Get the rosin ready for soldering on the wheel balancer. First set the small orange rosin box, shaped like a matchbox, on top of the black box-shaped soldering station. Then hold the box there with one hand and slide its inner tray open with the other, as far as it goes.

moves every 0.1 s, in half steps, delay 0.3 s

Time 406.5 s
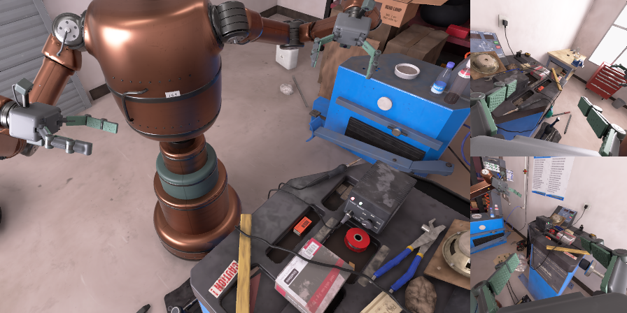C547 R423614378596527489502458409138e323659432 L569610436467534412406491532138e555640554

hold
R500502500 L500498500
R500506500e491500500
R500512500e485502502 Le504504500
R500520500e478508501 Le508508498
R500528500e479514500 Le510510497
R499534498e478522498 Le511512496
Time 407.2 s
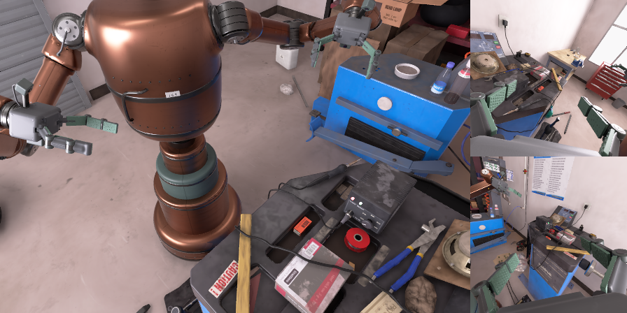C547 R423614378596527489502458409138e323659432 L569610436467534412406491532138e555640554

R500540500e480530497 Le513514495
R500546500e482538496 Le515516494
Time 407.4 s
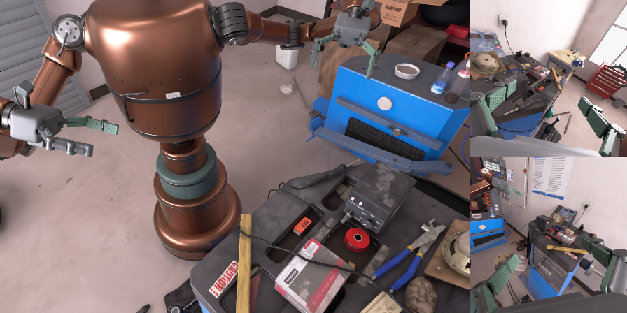C547 R423615378596528489502458409138e321659432 L569610436467534412406491532138e555641554

R500552500e482542496 Le517518493
R497556499e482546496 Le516518491
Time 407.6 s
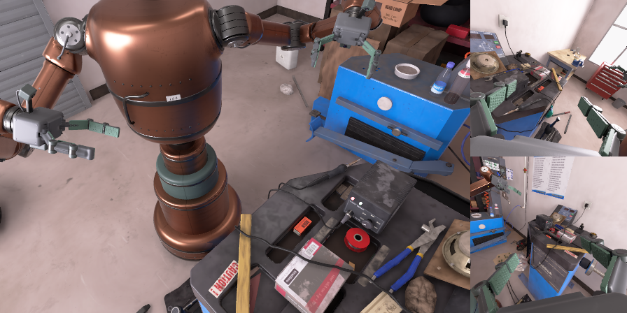C547 R423618378595528489502458409138e320661432 L569610436467534412406491532138e556642553

R497558499e482550496 L498496501e516520491
R498560501e484552495 Le515520489
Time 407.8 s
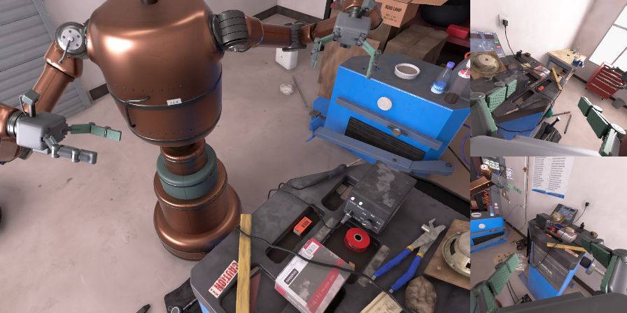C547 R423621378596528489502458409138e318663432 L569610436467534412406491532138e557643553

R500560500e485552494 L498498501e514520488
R500560500e485552494 Le514520488
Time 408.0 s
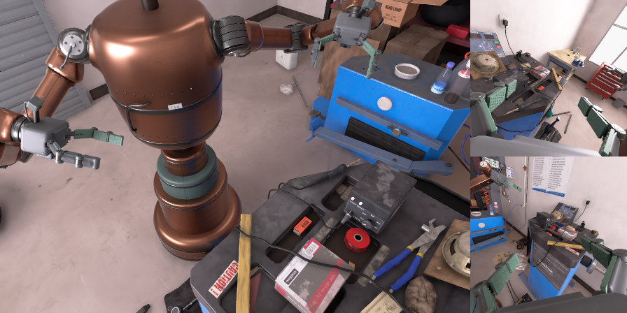C547 R423626378596528489502458409138e317667432 L569610436467534412406491532138e559644552

R500558500e484550493 Le513520486
R500556500e483550491 L500500500e511520487
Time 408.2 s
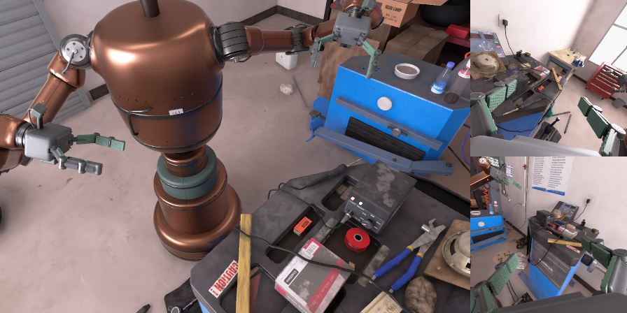C547 R423630378596527489502458409138e315671432 L569610436467534412406491532138e560645552

R501552502e485548490 Le511520487
R500546500e485544490 Le509518488
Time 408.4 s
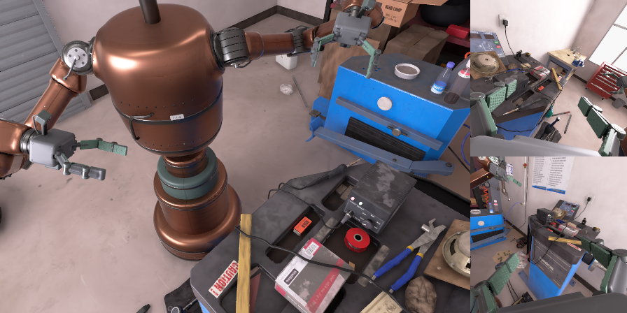C547 R423635378596527489502458409138e314675431 L569610436467534412406491532138e561647551

R498540501e487538493 L500500500e508516489
R499534503e488530495 Le506514490
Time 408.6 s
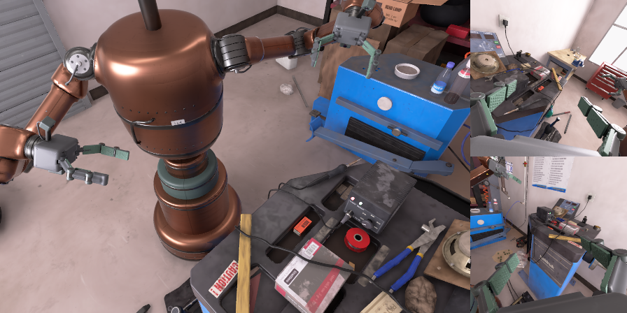C547 R423640378596528489502458409138e313679431 L569610436467534412406491532138e562648550

R499526503e489522497 Le504510491
R501520502e489514497 L499502498
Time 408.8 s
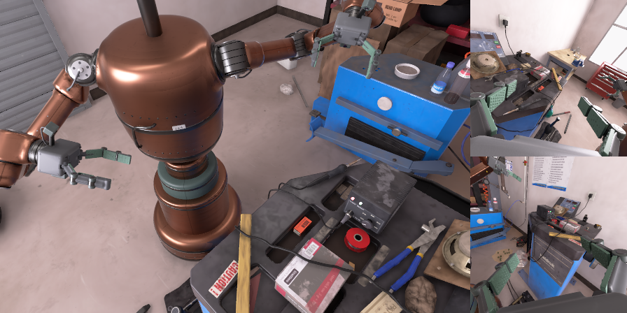C547 R423643378596527489502458409138e312682430 L569610436467534412406491532138e563650549

R500512500
hold
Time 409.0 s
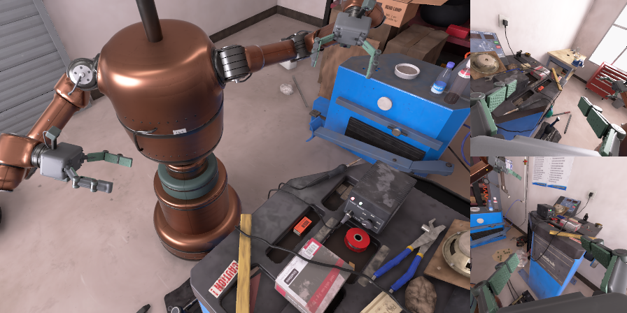C547 R423646378596527489502458409138e311685429 L569610436467534412406491532138e563651548

L500500500
hold
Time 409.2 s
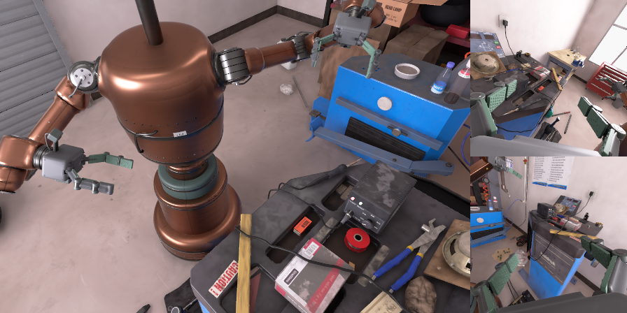C547 R423648378596527489502458409138e310686429 L569610436467534412406491532138e563651547

hold
hold
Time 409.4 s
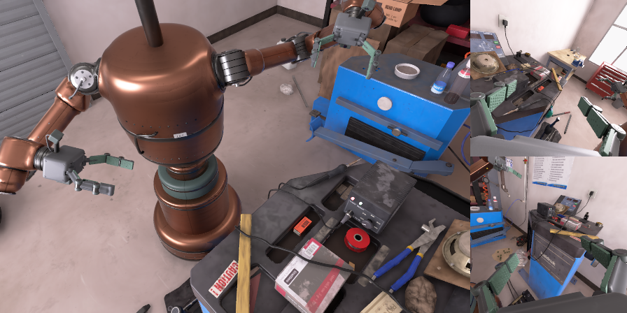C547 R423649378596527489502458409138e310687429 L569610436467534412406491532138e563652547

L494508490504496500460e507506492
L488514475510490501460e514508485
L480526452517482502460e525504472
L472536431523474503460e535496460
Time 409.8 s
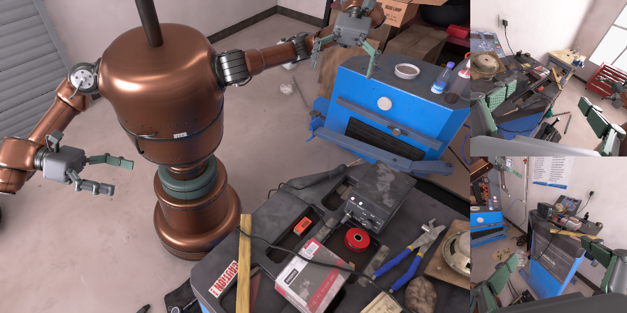C547 R423649378596527489502458409138e309687429 L569610436467534412406491532138e563652547

L465546414527468503460e545484445
L462552404531464503460e552464438
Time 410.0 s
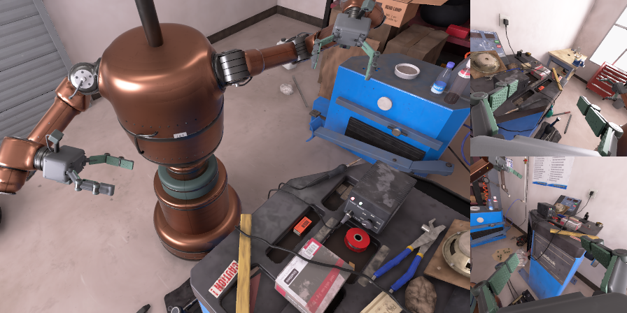C547 R423649378596527489502458409138e309687429 L569611435468535412405490530131e564652546

L461554398534460504460e561446424
L460556396534460504468e563428412
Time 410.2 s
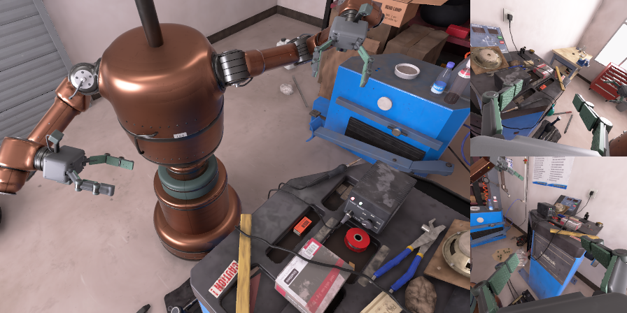C547 R423649378596527489502458409138e309687429 L567614430473540412404488524114e566652543

L459554395534460504500e565414395
L458554397534460504500e563406375
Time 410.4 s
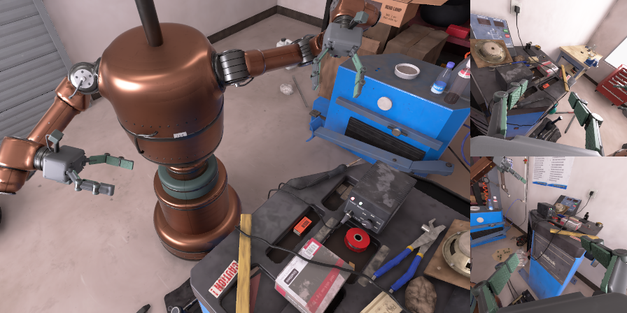C547 R423649378596527489502458409138e310686429 L564617423481546413402485514096e570651539

L458554397534458504500e557394360
L458556397535458505500e547392343
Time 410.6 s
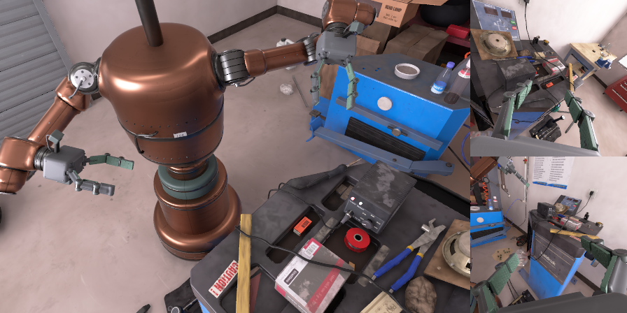C547 R423649378596527489502458409138e310687429 L561622415489554417401483502078e575646533

L458554397534458504500e531382335
L458554397535460505500e516384328
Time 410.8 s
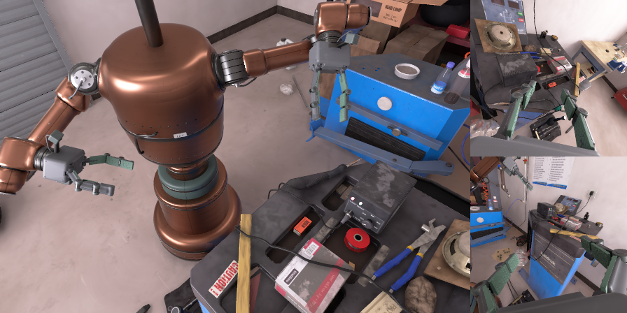C547 R423649378596527489502458409138e310687429 L558626407497562421402483490064e580639524

L458554397534460504500e498384325
L458554397534460504500
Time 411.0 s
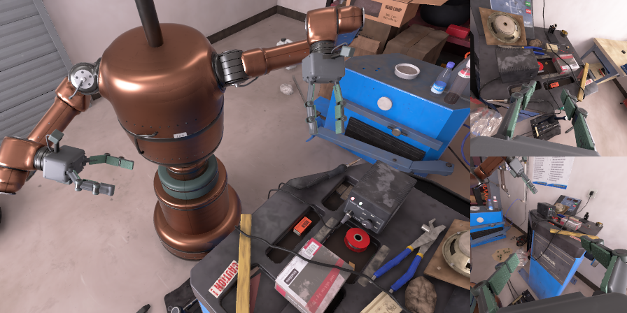C547 R423649378596527489502458409138e309687429 L554630399505569428404483478064e584630513

L456554398534460504500
L457556400534460504500
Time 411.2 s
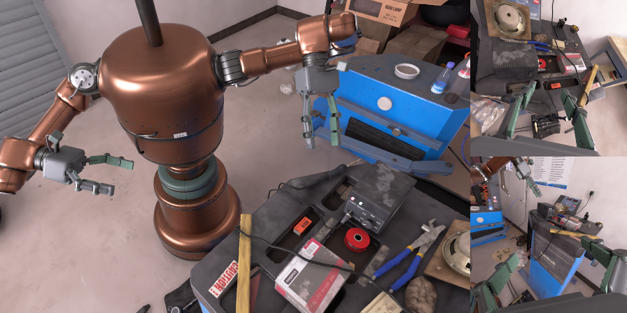C547 R423649378596527489502458409138e309687429 L551635391511576436407485466064e586621500

L459568404534462504500
L465582409531464503500e428426352
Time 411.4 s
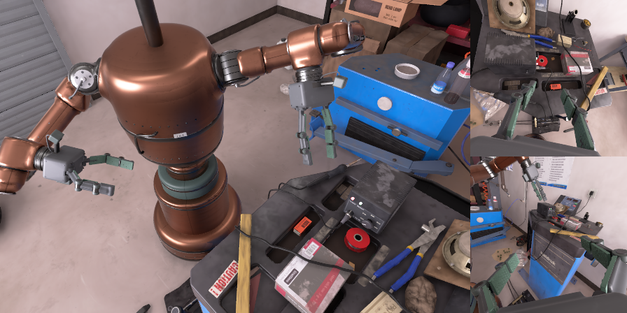C547 R423649378596528489502458409138e309687429 L548639383516582445412487455064e586612486

L475594427522472502500e438448386
L485598449514480501500
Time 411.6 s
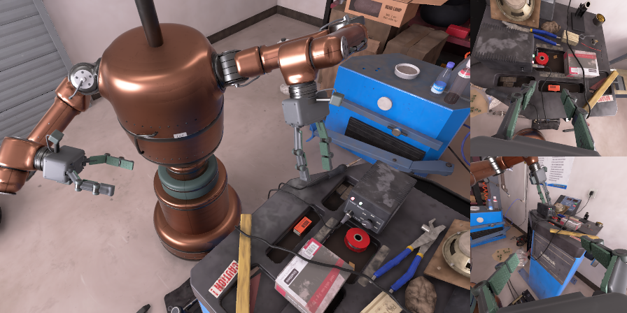C547 R423649378596527489502458409138e309687429 L545643375521587455417491445064e582604473

L493584472
L500566488e487492482
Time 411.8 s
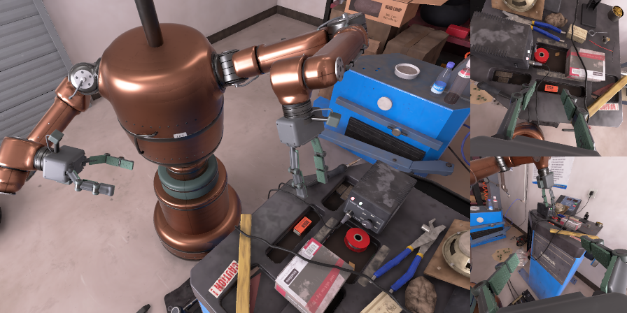C547 R423649378596527489502458409138e309687429 L542649367524591466423496436064e577597460

L502540495
hold
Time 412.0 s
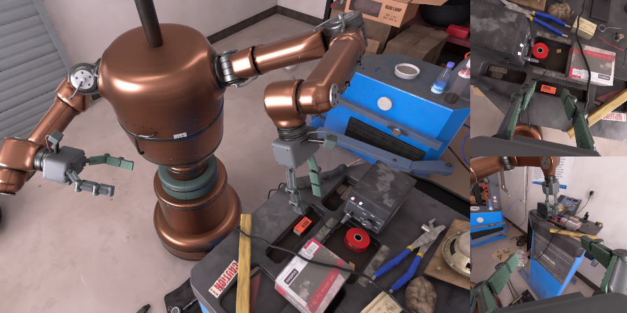C547 R423649378596527489502458409138e309687429 L540657362526592472428500431064e572594452

hold
hold
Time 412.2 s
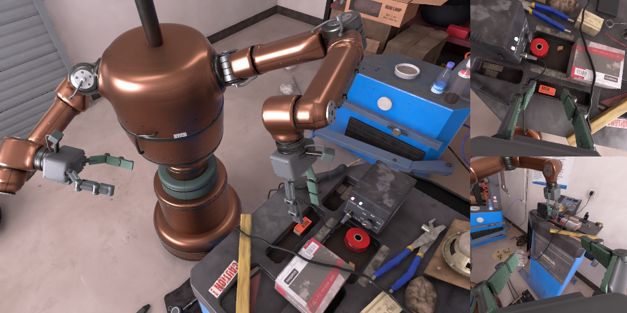C547 R423649378596527489502458409138e309687429 L540663360527593474429501429064e570593449

L501500502
hold
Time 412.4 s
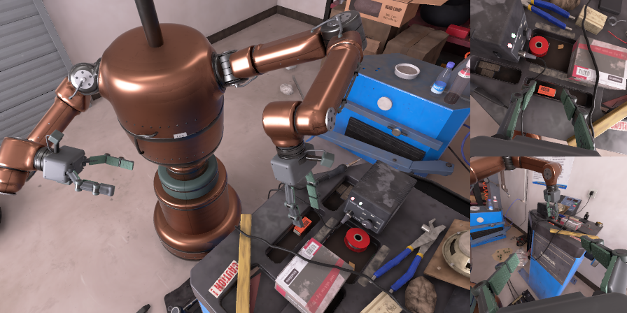C547 R423649378596527489502458409138e309687429 L540665360527593474429500429064e570593449

hold
hold
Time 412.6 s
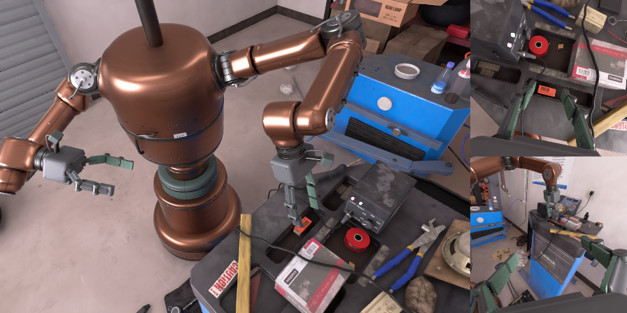C547 R423649378596527489502458409138e309687429 L540665360526593474429500429064e570593449

L500514500
L500530500500502500500
L502546499
L501554497
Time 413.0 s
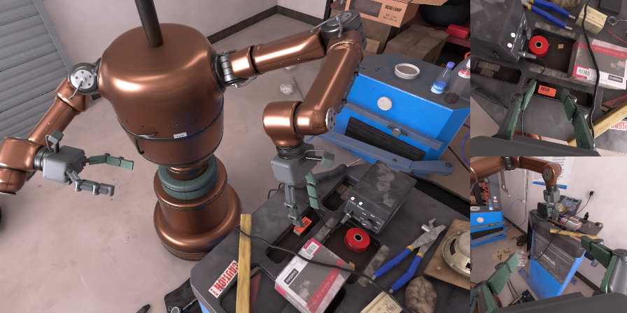C547 R423649378596527489502458409138e310687429 L540665360526593474429500429064e570593450

L502554499
L502552499500500500496e494498490
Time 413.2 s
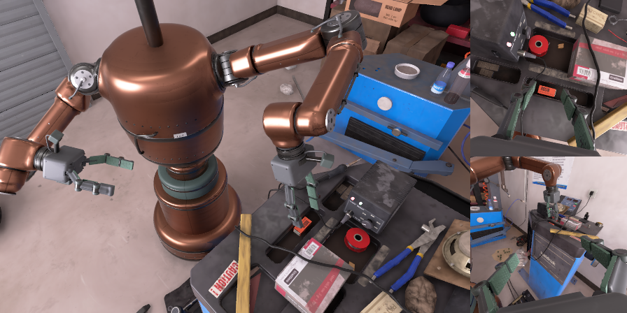C547 R423649378596527489502458409138e310687429 L540667360526593474429500430064e570593449

L500544500e495498491
L500536500e493494492
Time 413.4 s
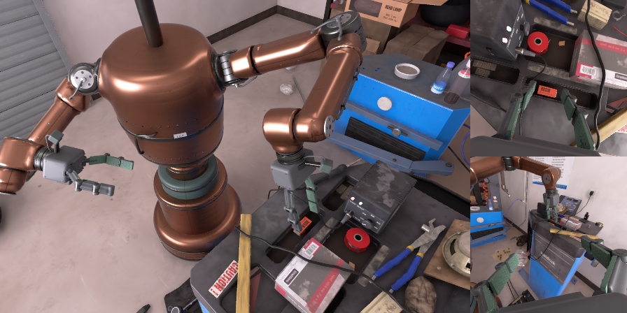C547 R423649378596527489502458409138e310687429 L540671360526593474429500430064e570594449

L500528500
L500522500
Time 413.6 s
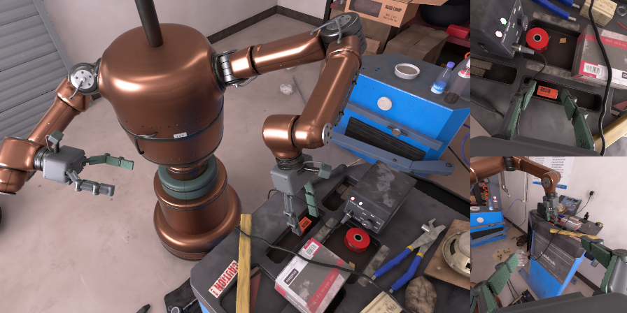C547 R423649378596527489502458409138e309687429 L540675360526593474429500430064e570594448

hold
hold
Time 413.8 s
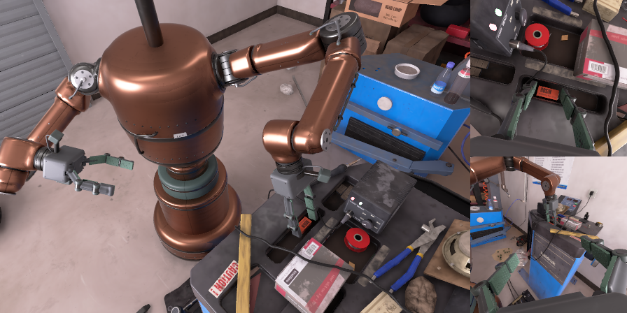C547 R423649378596527489502458409138e309687429 L540678360526593474429500430060e569593447

hold
hold
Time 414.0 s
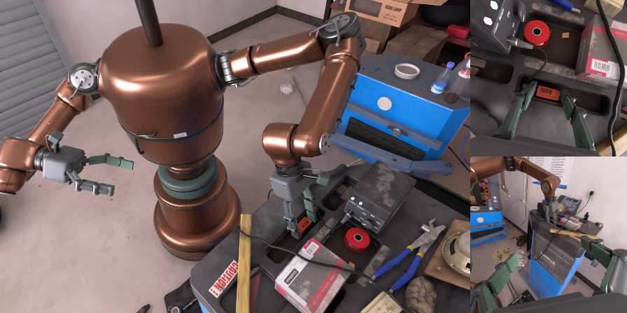C547 R423649378596527489502458409138e310687429 L540680360526593474429500430060e569593446

L501502502500500500490
hold
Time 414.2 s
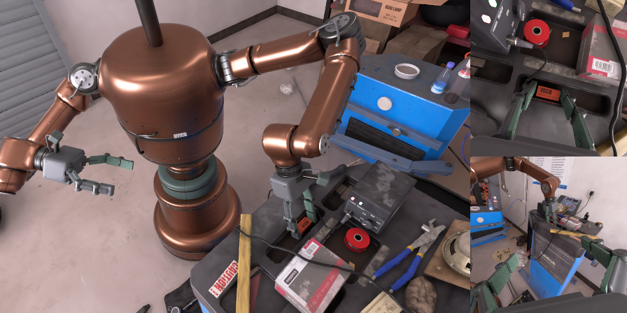C547 R423649378596527489502458409138e310687429 L540680360526593473429500430060e569593446

hold
L500498500500500500494
L500484500
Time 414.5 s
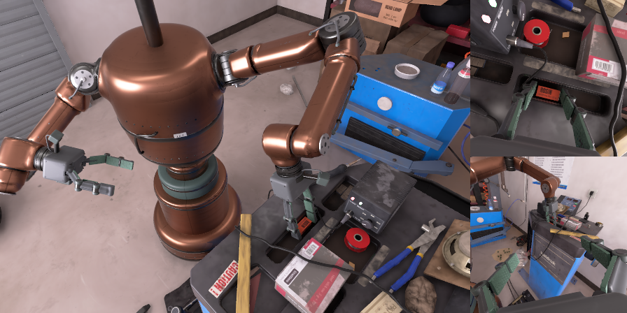C547 R423649378596527489502458409138e310687429 L540680360526593473429500430059e569593446

L502464499500502500500
L504436500500504500496
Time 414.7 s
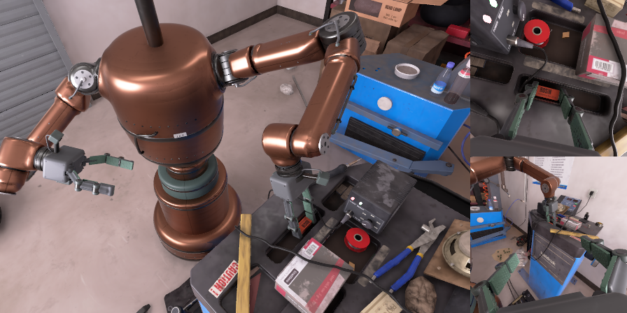C547 R423649378596527489502458409138e310687429 L540680360526593473429500430052e569593447

L509414504500510500500
L522396506500522500500
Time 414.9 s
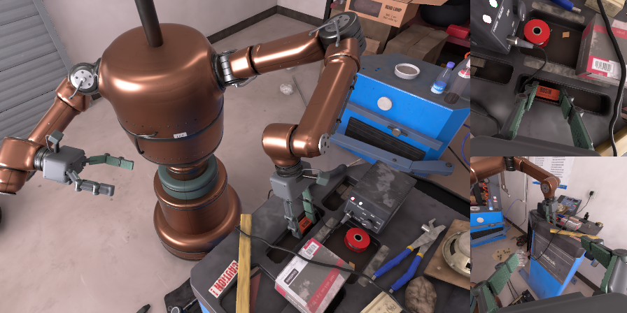C547 R423649378596527489502458409138e310687429 L540680360526593473429500430051e569593447

L535384510500534500500
L546376513500544500500
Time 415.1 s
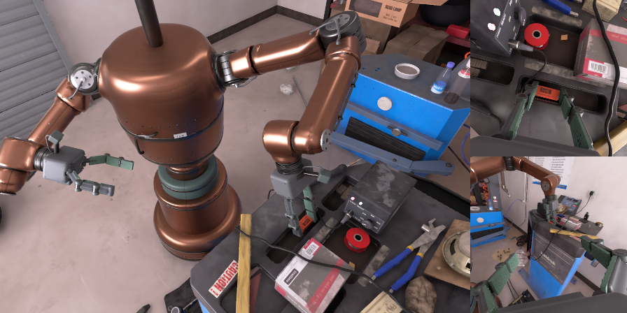C547 R423649378596527489502458409138e310687429 L541676360526593473428500431051e569593448

L550376515500548500500
L553388516500552500500
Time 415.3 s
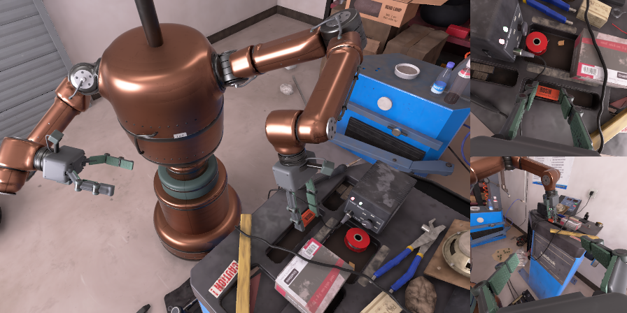C547 R423649378596527489502458409138e310687429 L542669360525593472425500433051e571592451

L554404515502552499500
L557430516501552497500
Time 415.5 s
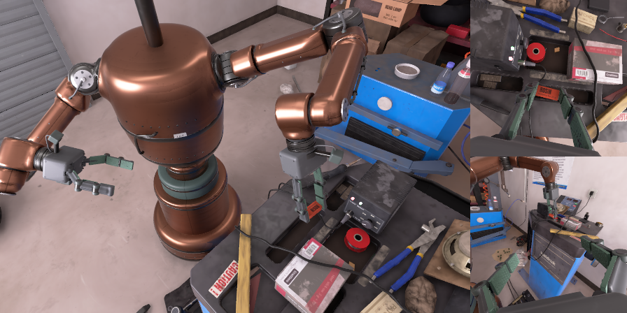C547 R423649378596527489502458409138e310687429 L545660361521593469419500442051e574594456

L560450517499552498500
L562470516499552498500
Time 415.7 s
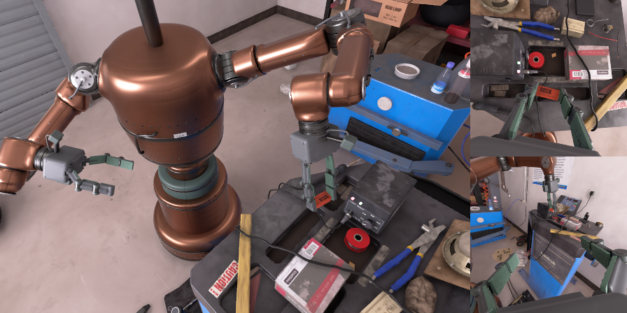C547 R423649378596527489502458409138e310687429 L549650362517593467412499453051e576596461

L563484517500552500500
L565496518500552500500
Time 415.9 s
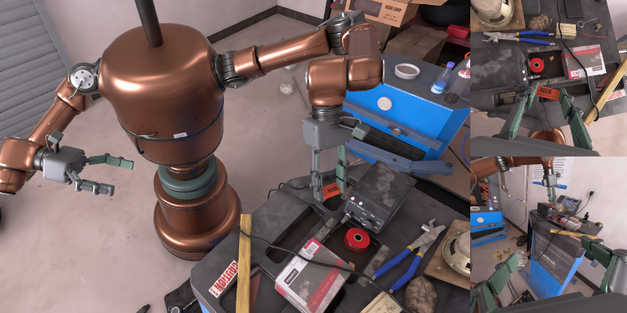C547 R423649378596527489502458409138e310687429 L553644363512593465406500466051e578598465

L564504519500550500500
L565512518500546500500
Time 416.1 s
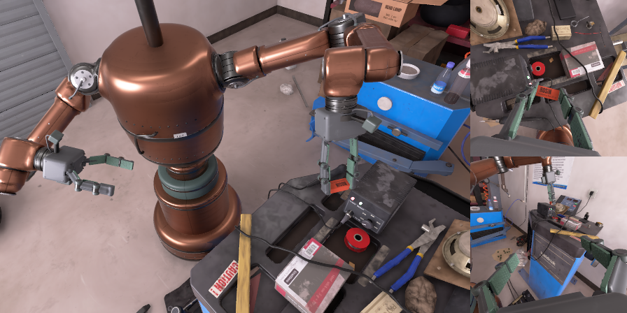C547 R423649378596527489502458409138e310687429 L558641364507593463402500480051e580601468

L564520519499538498500
L554526515499526498500e508518523
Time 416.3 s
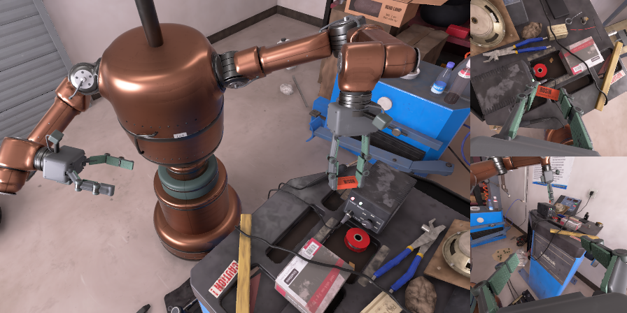C547 R423649378596527489502458409138e310687429 L563640366502593463400500494051e582604471

L544528512
L527520508
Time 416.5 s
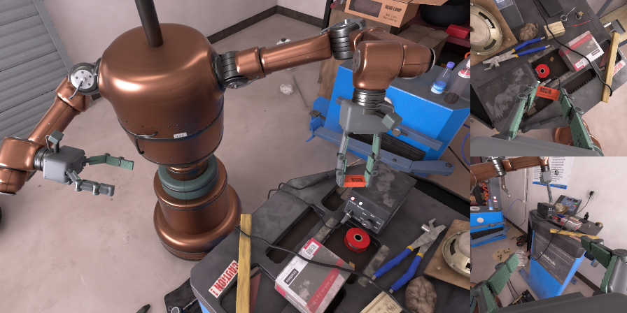C547 R423649378596527489502458409138e310687429 L568641367497593463400499507051e583607473

hold
hold
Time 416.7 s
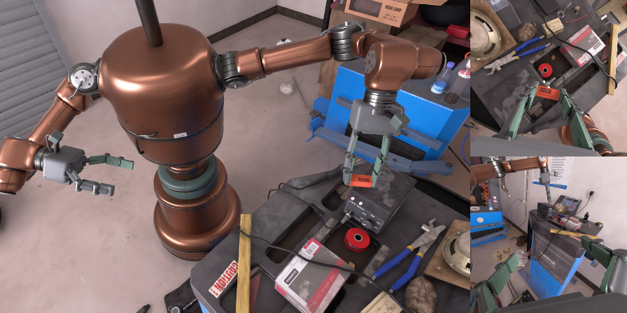C547 R423649378596527489502458409138e310687429 L573643368494593463401500516051e584609475

hold
hold
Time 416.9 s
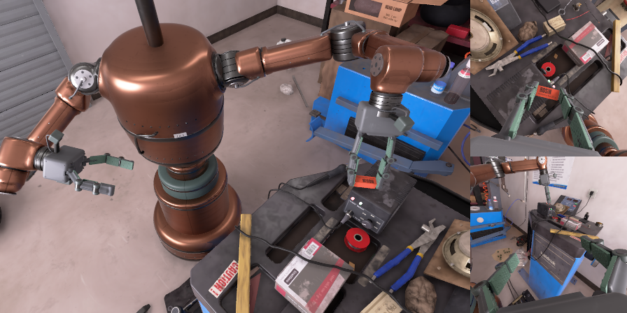C547 R423649378596527489502458409138e310687429 L576645369493593463402500518051e585610476

hold
hold
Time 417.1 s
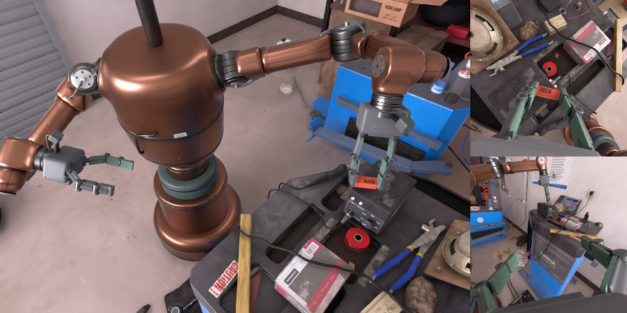C547 R423649378596527489502458409138e310687429 L576645369493593463402500518051e585610476

L498502501
L498506501
L498512501
L500514500
L500516500
L500514500
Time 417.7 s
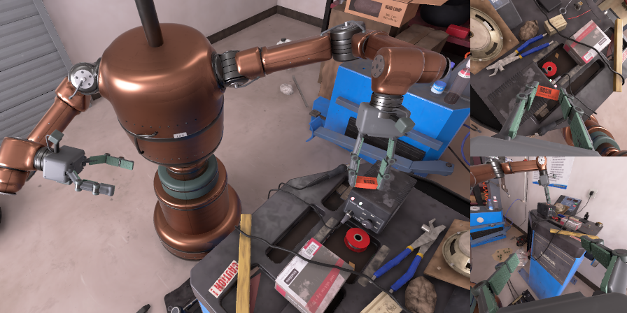C547 R423649378596527489502458409138e310687429 L576645369493593463402500518051e585610477

L498516501
L499516503
